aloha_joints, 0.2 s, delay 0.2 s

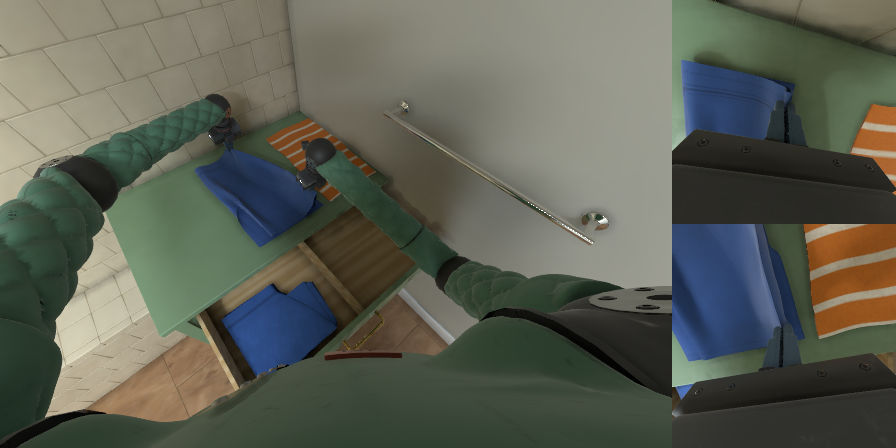R joints 25 18 -35 106 26 -93 12, 755 -60 920, 31 17 -94, 47 -88 0, 2. L joints 70 20 -85 48 63 -67 61, 1064 229 893, 24 12 -96, 47 -88 0, 3. Torso joints 858. Base. Camera 137 -15 1605, 54 -12 -83, -21 -98 0
[1.221, 0.358, -1.480, 0.832, 1.100, -1.172, 1.062, 0.03, 0.436, 0.322, -0.614, 1.842, 0.460, -1.631, 0.217, 0.02, 0.858, 0.000, 0.000, 0.000]

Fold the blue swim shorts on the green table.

[1.251, 0.455, -1.479, 0.960, 1.138, -1.231, 1.069, 0.00, 0.448, 0.274, -0.642, 1.978, 0.398, -1.684, 0.295, 0.00, 0.858, 0.000, 0.000, 0.000]
